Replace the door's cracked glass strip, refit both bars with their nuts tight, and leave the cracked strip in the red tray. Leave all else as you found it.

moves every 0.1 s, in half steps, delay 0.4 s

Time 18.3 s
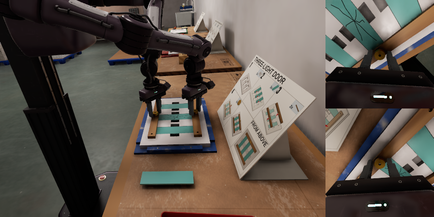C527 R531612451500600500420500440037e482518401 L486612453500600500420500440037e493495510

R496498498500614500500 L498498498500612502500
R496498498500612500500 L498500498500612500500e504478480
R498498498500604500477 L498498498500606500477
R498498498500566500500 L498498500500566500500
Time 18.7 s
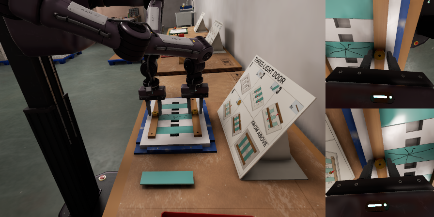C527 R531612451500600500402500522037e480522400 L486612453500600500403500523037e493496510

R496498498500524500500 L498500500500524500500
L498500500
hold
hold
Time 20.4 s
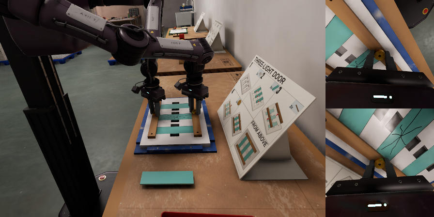C527 R531612451500600500424500565027e479524401 L486612453500600501424500565027e493494509

R498496498500386498500 L498498500500388498500
R498496498500386498500 L498498500500388498500e489528515
R498496498500388498500 L498498500500388500500
R498496498500388498500 L498498500500386500500
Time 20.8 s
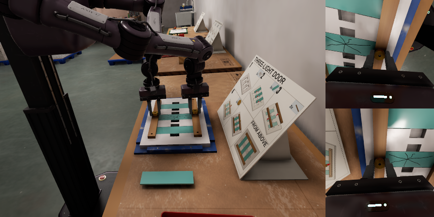C527 R531612451500600500401500484027e481521400 L486612453500600500401500484027e491503515

R498496498500386498500 L496498500502386500500
R498496498500386498500 L496498500502388500500
R498496498500388498500 L496498498500388500500
R498496498500388500500 L496498498502386500500
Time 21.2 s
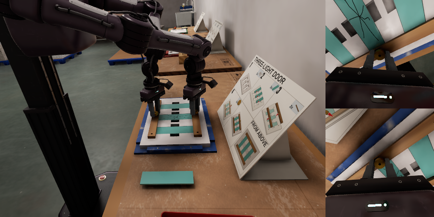C527 R531612451500600500449500414027e483517401 L487612453500600500449500414027e488510519

R498496498500388500500 L496498498502388500500e498506498
R498496498500386500500 L496498498500388500500e504496496
R498496498500386500500 L498498498500386500500e504494498
R498496498502388500500 L498498498500388500500e500502498
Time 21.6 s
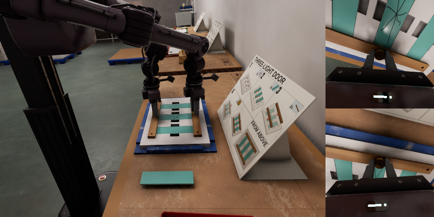C527 R531612451500600500533500406027e484513401 L487612453500600500533500406027e484517522

R498496498502388500500 L498498498500388500500e500500498
R498496498500388500500 L498498498500386500500e502498496
R498496498500386500500 L498498498500386500500e502498498
R498496498500388500500 L498498498500388500500e504496496
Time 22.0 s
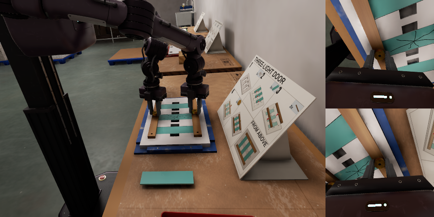C527 R531612451500600499594500465027e486508403 L486612453500600500593500464027e484518522

R498496498500396498510 L498498498502394500510e502500496
R498496498500434498500 L498498498502434500500
R498496498500476500500 L498498498500476498500
hold
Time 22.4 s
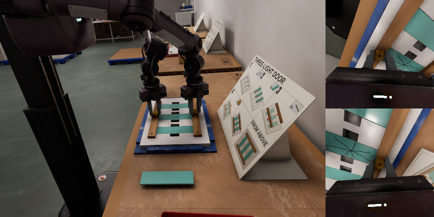C527 R531612451500600500587500549027e487502405 L486612453500600500588500548027e484518522

R496498498500500500500
hold
hold
hold
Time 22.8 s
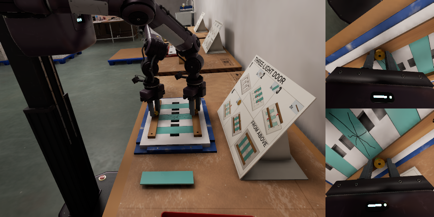C527 R531611451500600500561500579037e487498406 L486612453500600500561500579027e484519522

hold
R496498498500548500500 L498500500500548500500
R496498498500596500500 L498500500500596500500e515474489
R498500498500612500500 L498498498500612500500
R498500498500614500500 L500498498502614500500
R498498496500614500500 L498498498502614500500
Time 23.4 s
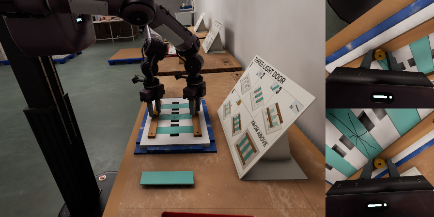C527 R531611451500600500561500579037e487498406 L486612453500600500561500579037e484519522

R498498496500612500500 L498498498500612502500e517464484
R498498498500612500500 L498498498500612502500
R496498498500612500500 L498498500500612500500
R496498498500612500500 L498498500500614500500e512468483
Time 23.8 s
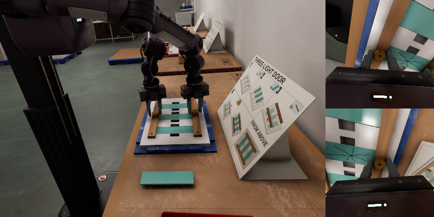C527 R531612451500600500599500511037e487504404 L486612453500600501599500511037e487513520

R498498498500612500500 L498498498500612500500
R498498498500614500500 L498498500500612500500e512462475
R496498498498614500500 L498498500500614500500
R496498498500612500500 L500498500500614500500
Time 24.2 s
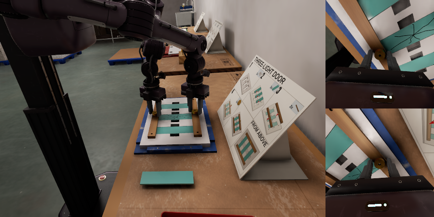C527 R531611451500600500573500431037e485510402 L486612453500600501573501431037e490506517

R496498498500612500500 L498500500500612502500e503488490
R498498498500612500500 L498498498500612502500e500502502
R496498500500612500500 L498498498500612500500e500502504
R496500498500614500500 L498498500500614500500e500500500
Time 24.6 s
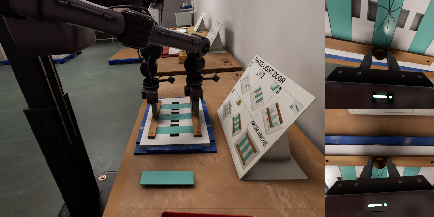C527 R531611451500600500494500400037e484514401 L486612453500600501494501400037e493497511

R498498498500614500500 L498500500500614500500e500498502
R496498498500612500500 L498500500500612500500e500500500
R496498500500612500500 L498498500500612500500e500500500
R498498500500612500500 L498498498500614502500e500500502
